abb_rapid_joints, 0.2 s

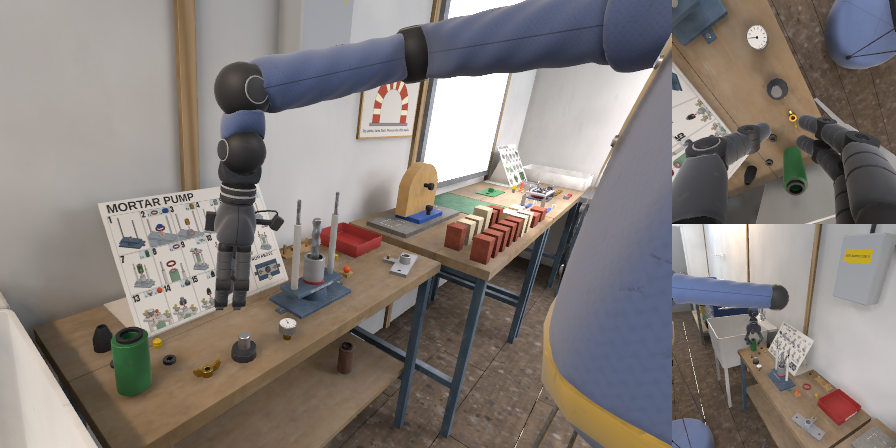R joints 86 21 -104 105 -71 -9 26, 680 36 161, 4 8 -100, -85 53 1, 34, tips 0 -29 177, 15 28 178, -15 27 178. Torso joints 806. Base. Camera 149 401 528, 59 -74 -33, -76 -65 9
MoveAbsJ [86.4,20.5,-104.3,105.0,-71.3,-9.5,25.7], vmax, fine, tool0;
g_MoveTo 33.9;
Set_thumb [0.0,-28.8,176.7];
Set_index [15.2,27.8,177.7];
Set_middle [-15.2,27.4,177.8];
Set_torso [806.2];
Set_base [0.0,0.0,0.0];

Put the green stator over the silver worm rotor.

MoveAbsJ [86.4,13.5,-104.0,97.4,-72.6,-7.0,23.9], vmax, fine, tool0;
g_MoveTo 33.6;
Set_thumb [0.0,-28.9,176.6];
Set_index [15.2,27.9,177.7];
Set_middle [-15.2,27.0,177.7];
Set_torso [807.3];
